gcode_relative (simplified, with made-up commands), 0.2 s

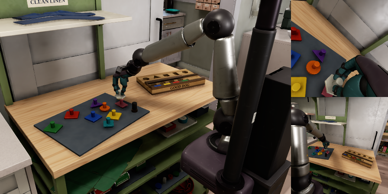R 566 132 103, 7 -2 -100, 99 11 7, 9, tips 15 35 124, 24 59 126, 6 59 125, -10 42 58, -21 41 53. Base. Camera -322 758 625, 67 -59 -45, -66 -75 2

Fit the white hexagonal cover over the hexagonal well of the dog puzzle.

G91 G1 X7.3 Y-48.0 Z0.0 A-0.3 B-0.5 C-2.5 S0.0
M100 (thumb) 0.7 -1.3 0.4
